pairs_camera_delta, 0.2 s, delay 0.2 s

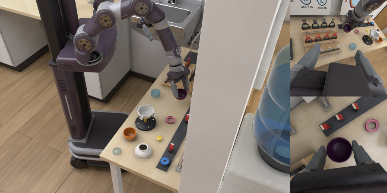R 184 -25 1460, 24 87 44, -75 45 -49, 67. L 73 -329 1561, 46 87 -16, -79 33 -51, 94. Base. Camera 1062, -1 -73 -68

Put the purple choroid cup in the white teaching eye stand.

R: position x=-92 y=+8 z=-83 rotation rx=-0.1 ry=+9.1 rz=+8.4 grip=-4 | L: position x=+0 y=+0 z=+0 rotation rx=+0.0 ry=+0.0 rz=+0.0 | base forward=+0 left=+0 turn_left=+0.0
